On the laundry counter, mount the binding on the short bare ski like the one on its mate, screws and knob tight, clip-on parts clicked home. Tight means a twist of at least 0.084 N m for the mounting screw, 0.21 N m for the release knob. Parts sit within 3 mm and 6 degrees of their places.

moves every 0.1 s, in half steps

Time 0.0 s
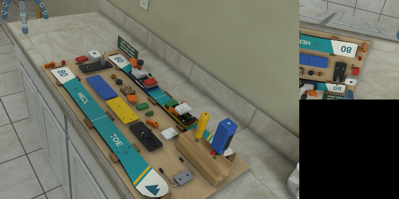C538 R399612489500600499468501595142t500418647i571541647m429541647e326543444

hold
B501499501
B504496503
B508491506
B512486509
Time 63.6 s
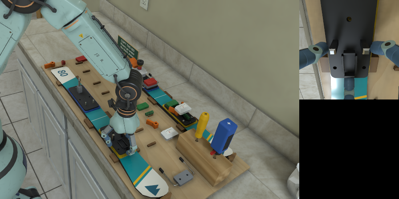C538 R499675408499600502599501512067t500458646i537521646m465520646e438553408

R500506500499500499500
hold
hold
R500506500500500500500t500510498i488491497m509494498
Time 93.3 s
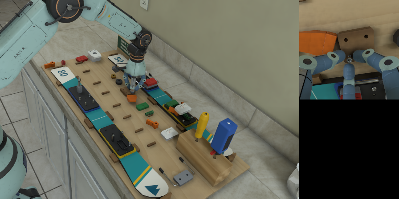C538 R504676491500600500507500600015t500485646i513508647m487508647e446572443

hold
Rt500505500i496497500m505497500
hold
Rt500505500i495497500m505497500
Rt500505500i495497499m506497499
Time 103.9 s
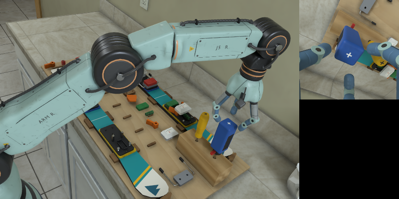C538 R575622394500600500442500581060t500462647i533519647m467519646e492574373

R501510501
R501504501500500500500
R500502500
R500502500
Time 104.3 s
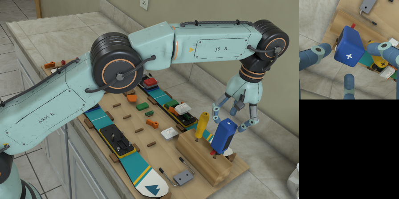C538 R575622394500600500442500581060t500462647i533519647m467519646e492574373

R500510500
R499524501
R499542504
R497556503500498497500
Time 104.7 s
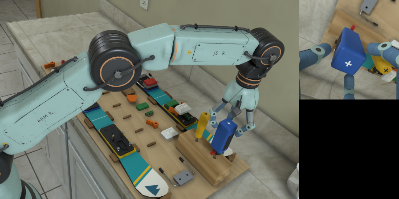C538 R575629394500600500441500581060t500462647i533519647m467519646e491573373

R499566501
R500566500
R501560499
R501550499
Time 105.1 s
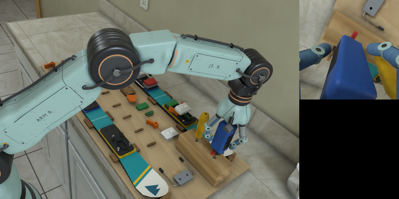C538 R575643394501600500441501581060t500462647i533519647m467519646e490573373

R500536500
R500522500
R500510500
hold
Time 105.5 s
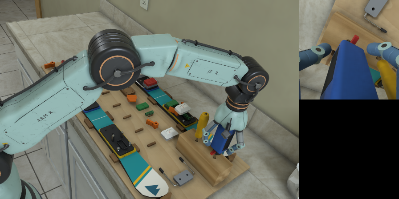C538 R575647394501600500441501581060t500462647i533519647m467519646e491573373

hold
Rt500505500i495497500m504498500
hold
Rt500505500i495497500m504498500
Rt500505500i495497500m504498500
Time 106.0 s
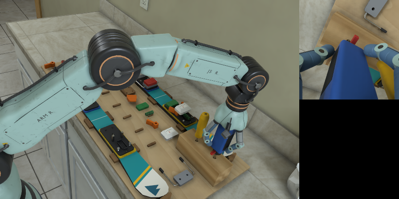C538 R575647394501600500441501581050t500467647i528516647m471517646e491573373

Rt500505500i495497500m504498500
Rt500505500i498499500m504498500
Rt500509497i488494495m511494496
Rt500525488i468482481m531482482
Rt500539476i454473461m546473463
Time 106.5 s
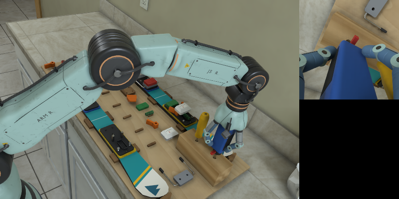C538 R575647394501600500441501581043t500472646i526515646m473515646e491573373

Rt500541472i452472455m548472456
R500496500t500539474i452473456m548473458
R500490500
R500476500
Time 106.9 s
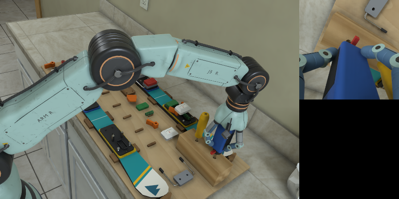C538 R575647394501600500441501581040t500474645i525514646m474515645e491573373

R500460500t500538475
R500448500
R500436500
R500432500
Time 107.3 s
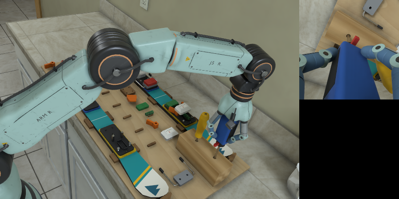C538 R575636394501600500441501581040t500474645i525514646m474515645e490572373

R499438499
R499456499
R500478500
hold
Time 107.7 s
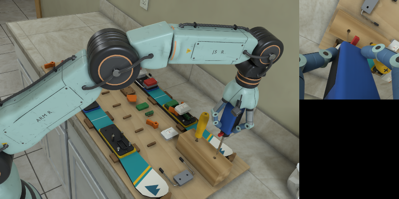C538 R575627394501600500441501581040t500474645i525514646m474515645e491573373

hold
hold
R483482511t500537476i452474456m548474458
R463466525
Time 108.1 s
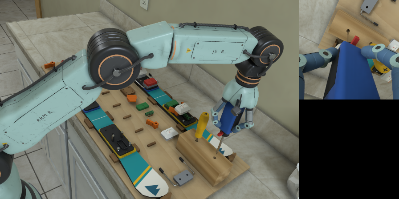C538 R574626395501600500441501581040t500474645i525514646m474515645e489572373

R433468544
R409482559
R399490566
R399494566500500503500
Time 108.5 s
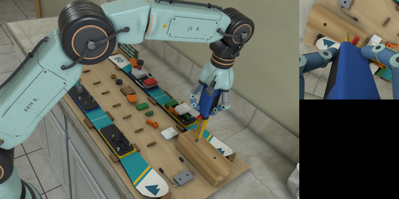C538 R556622407502600500441501581040t500474645i525514646m474515645e474559376

R398496567
R399498566
R398496565501502501500
R398496565i451475455m548474457
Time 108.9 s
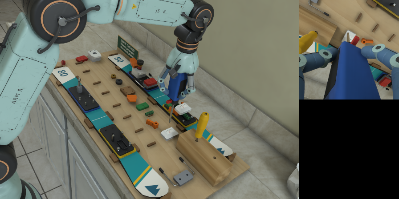C538 R534622421501600500441501581040t500474645i525514646m474515645e459551377

R399496566503500503500
R399498566
R401498567
R398498567
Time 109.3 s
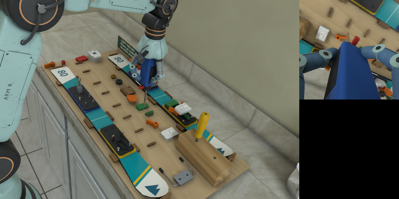C538 R512622435500600501441500581040t500475644i525515646m474515645e449547376

R399496566
R401498565503500503500
R401500567
R401502567
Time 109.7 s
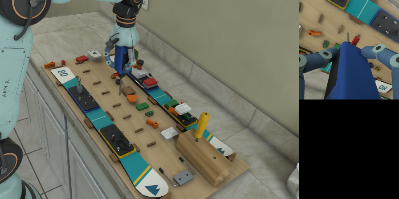C538 R489622450500600502441499581040t500475644i525515646m474515645e443546377

R399512566
R401524565
R411540560t500536477m549475456
R422554552501500504500
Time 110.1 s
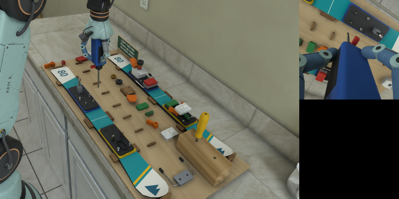C538 R468627464500600502441499581040t500475644i525515646m474515645e440547383

R449558534
R476550515
R493528504
R500508500
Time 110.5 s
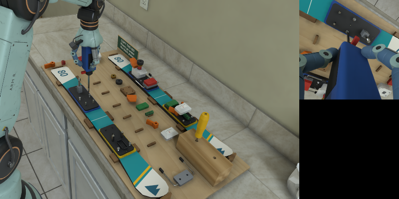C538 R461638468498600502441497581040t500475644i525515646m475516645e440548388

hold
hold
R504504499501500499500t500535479
R507508499503500500500
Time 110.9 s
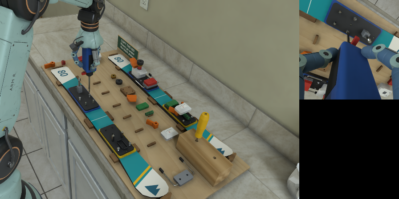C538 R461639468499600503441497581040t500475644i525514646m475516645e440548388

R506510500
R501510501
R500512500
R499512499i450475454
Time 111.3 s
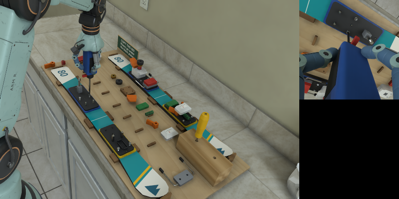C538 R462641468498600504441496581040t500475644i525514646m475516645e441549388

R500512500
R500516500
R500518500
R500518500t500537475i453472457m547472459
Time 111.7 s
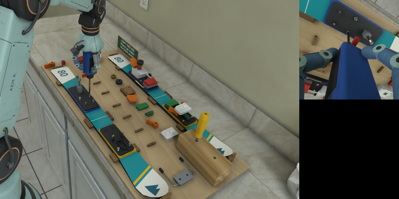C538 R462641468498600504441495581040t500475644i525515645m474516645e441549388

hold
R500518500
R500518500
R500518500
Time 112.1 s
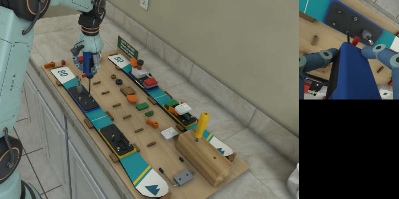C538 R462642468498600505441495581040t500475644i525515645m474516645e441549388

hold
R500518500
hold
hold
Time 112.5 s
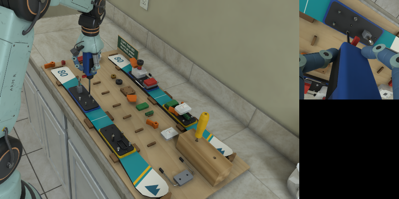C538 R461642468498600504441495581040t500475644i525515645m474516645e441549388

hold
R500518500
hold
hold
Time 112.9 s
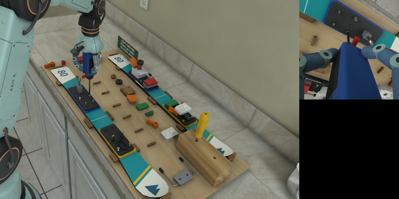C538 R461643468498600504441495581040t500475644i525515645m474516645e441549388

hold
hold
R500516500
hold
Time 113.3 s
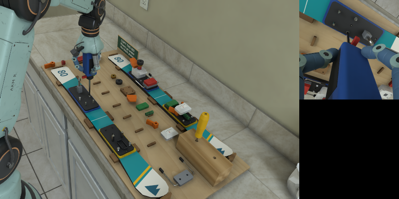C538 R461643468498600504441495581040t500475644i525515645m474516645e441549389

hold
R501516499
hold
hold
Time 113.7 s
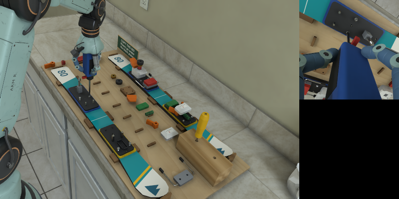C538 R462643468498600504441495581040t500475644i525514645m475516645e441549389

R501514501
hold
R500516500i450475457m544470460
hold
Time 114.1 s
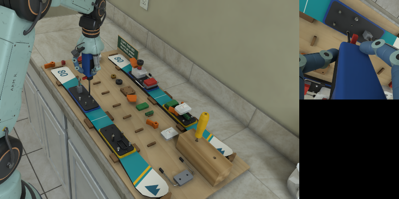C538 R462643468498600504441495580039t500477643i530507645m481521644e441549389

Rt500535477i446481456m538465462
Ri445484457m536463462
hold
hold
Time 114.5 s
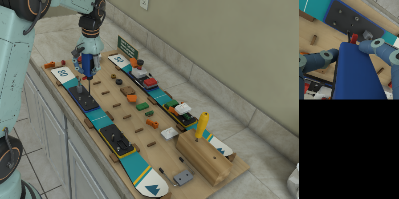C538 R462643469499600505440495580039t500477643i531507645m482521644e441549389

R499508499497490500500i444486457m535462462
R499504499497474500500i444486456m535461461
R499502499499468501500
R500500500500470500500t501535478i445484455
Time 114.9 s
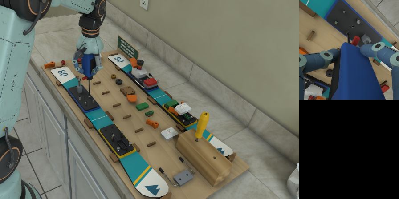C538 R461643468497600503425496566037t500477643i526512645m475511645e441549389

R501500501500482500500t501535478m541472462
hold
Rt501533478i451477456m546479462
hold
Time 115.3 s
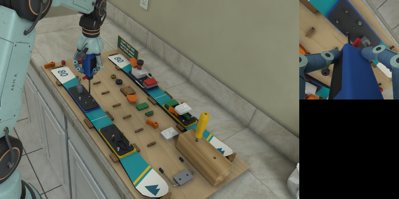C538 R462643468497600503421496561036t500479643i524516645m473508644e441549389

R499500501500500500500
R499500501500484500500t501533479i451476456m547480462
R500502500500466500500
R500500500500458500500t501532479i453474456m549483461
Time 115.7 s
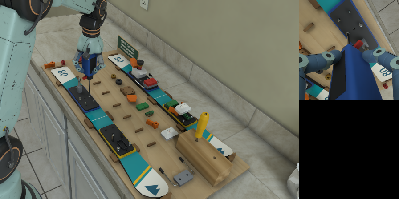C538 R461643468497600502411496546036t500480642i520520645m471505644e441549390

R500498500501460499500i456470456m551484460
R501498501501474499500t501530480i457468456m552485461
Ri456468455m552486460
hold
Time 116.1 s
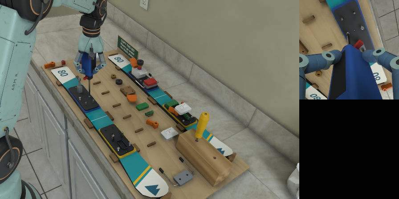C538 R462643468497600501405496532035t500480642i520519645m471506644e441550390

Ri456468454m552487460
R500498500501502501500
R500498500500510500500t500530481i456467453m553488460
R500498500501516499500
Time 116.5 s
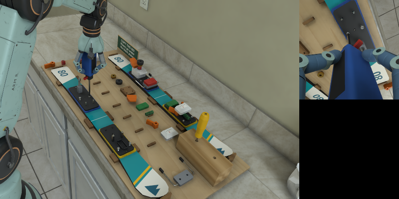C538 R462643468497600502407496537035t500480643i522517645m472507645e441550390

R500500500503512500500i456467453m553489460
hold
hold
R499498501500512500500t500529481i454468452m553489460
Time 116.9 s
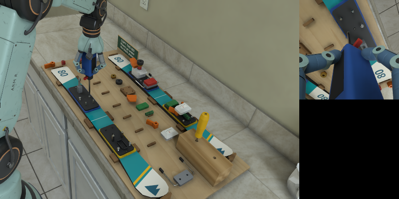C538 R462643468497600503409496541035t500479643i523516645m473509645e441549389

R499496501500520500500
R499496499500506500500
R499494499500488500500
R500492500500496500500t500528482i451473450m551486459
